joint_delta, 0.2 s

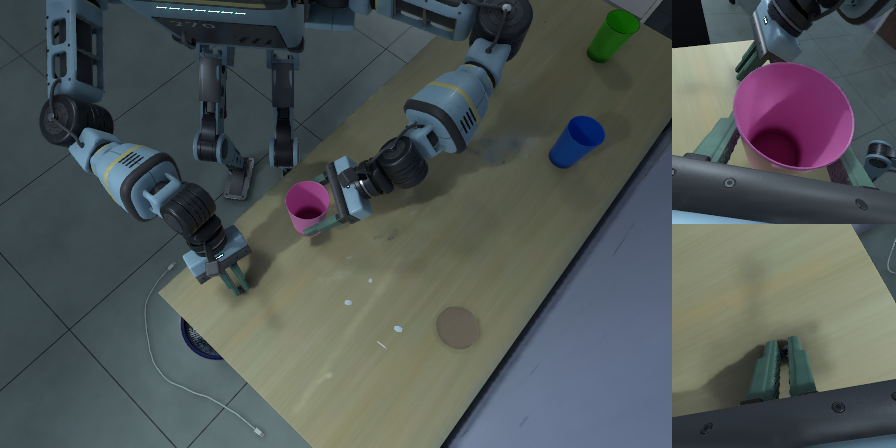R joints 102 0 -70 66 -130 68 22, 651 101 766, 40 34 -85, 64 -77 -1, 10. L joints 140 71 -118 111 -36 35 -66, 522 227 871, 27 -80 -53, -95 -32 1, 72. Torso joints 299. Camera 882 275 1656, -39 1 -92, -6 100 4

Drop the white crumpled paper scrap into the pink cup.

R500500500500500500500497 L500500500500500500500499
